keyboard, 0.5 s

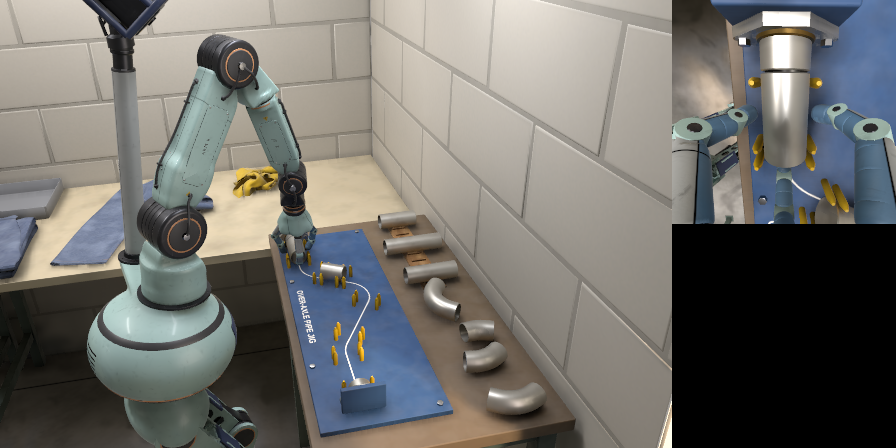R -144 834 1452, -4 98 22, 95 11 -31, 60, tips 0 -39 147, 34 20 147, -31 18 146. Base. Camera 861, -2 46 89, 100 4 0

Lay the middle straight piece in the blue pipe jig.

> d26 r50 w6 i1 e7 l2 middle -2 1 1
